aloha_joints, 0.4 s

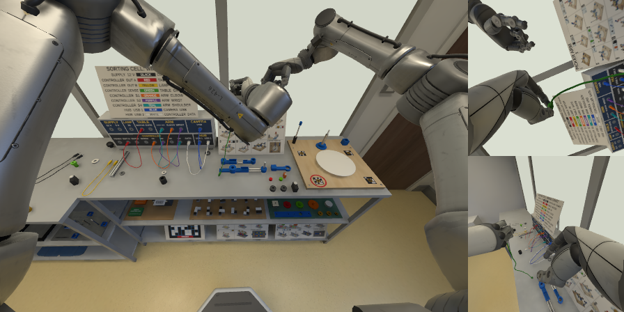R joints 89 53 -65 63 137 -73 -5, 730 -156 1256, -44 44 -78, 70 72 1, 17, tips 15 27 134, 17 74 135, 7 47 80, -11 43 71. L joints 123 25 -114 111 49 -99 59, 670 15 1275, 49 84 -25, -87 49 -6, 0, tips 17 -40 135, 19 -61 136, 7 -49 67, -11 -47 60. Torso joints 796. Base. Camera 140 -5 1499, 72 -2 -70, -3 -100 0
[2.154, 0.429, -1.996, 1.937, 0.862, -1.724, 1.037, 0.00, 0.017, -0.040, 0.135, 0.019, -0.061, 0.136, 0.007, -0.049, 0.067, -0.011, -0.047, 0.060, 1.561, 0.927, -1.143, 1.093, 2.386, -1.278, -0.092, 0.17, 0.015, 0.027, 0.134, 0.017, 0.074, 0.135, 0.007, 0.047, 0.080, -0.011, 0.043, 0.071, 0.796, 0.000, 0.000, 0.000]

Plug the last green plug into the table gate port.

[2.263, 0.595, -1.987, 1.975, 0.789, -1.610, 0.820, 0.00, 0.019, -0.060, 0.127, 0.021, -0.040, 0.127, 0.007, -0.049, 0.067, -0.011, -0.047, 0.060, 1.529, 0.869, -1.196, 1.163, 2.389, -1.144, -0.058, 0.17, 0.015, 0.027, 0.134, 0.017, 0.074, 0.135, 0.007, 0.047, 0.080, -0.011, 0.043, 0.071, 0.796, 0.000, 0.000, 0.000]
